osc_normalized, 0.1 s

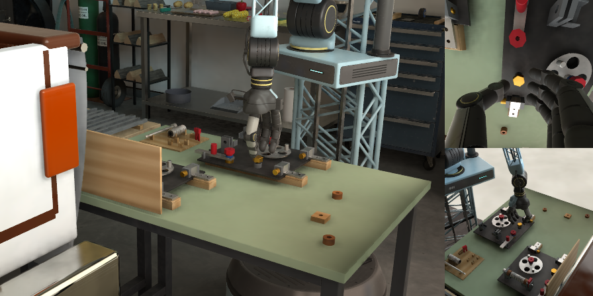R 461 211 87, 0 0 -100, -91 -42 0, 35, tips 0 -31 176, 30 28 178, 0 28 178, -30 28 178. Base. Camera 1646 1548 674, -59 -75 -32, -79 61 2

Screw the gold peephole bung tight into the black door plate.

[-0.002, -0.002, -0.009, 0.000, 0.000, 0.098, 0.53, 0.000, 0.000, 0.000, 0.000, 0.000, 0.000, 0.000, 0.000, 0.000, 0.000, 0.000, 0.000, 0.000, 0.000, 0.000]
